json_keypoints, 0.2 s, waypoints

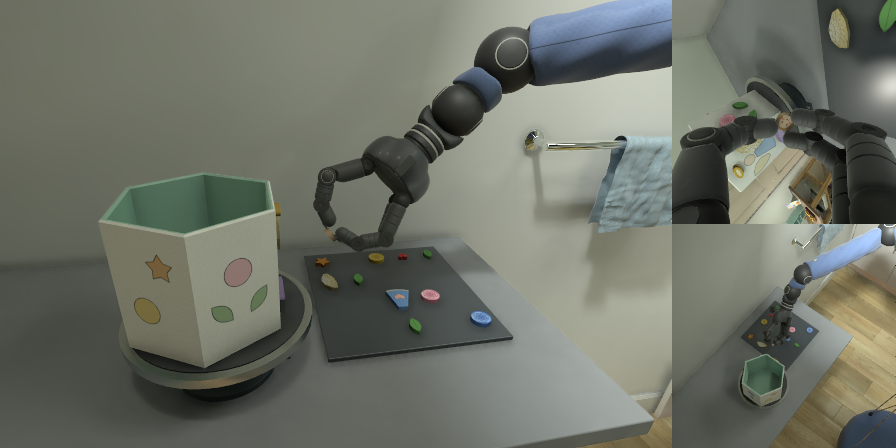R 791 -156 152, 12 76 -64, -56 -48 -67, 9, tips 0 -18 159, 15 17 161, -15 10 160. Camera 346 129 408, 76 -50 -42, -54 -84 2
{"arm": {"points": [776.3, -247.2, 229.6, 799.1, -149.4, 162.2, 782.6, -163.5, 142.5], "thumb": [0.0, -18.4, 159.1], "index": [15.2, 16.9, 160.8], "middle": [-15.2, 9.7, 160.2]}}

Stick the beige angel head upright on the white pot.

{"arm": {"points": [695.9, -208.1, 219.0, 739.1, -96.2, 207.8, 723.3, -93.2, 195.8], "thumb": [0.0, -12.6, 156.0], "index": [15.2, 10.9, 157.6], "middle": [-15.2, 8.3, 158.5]}}
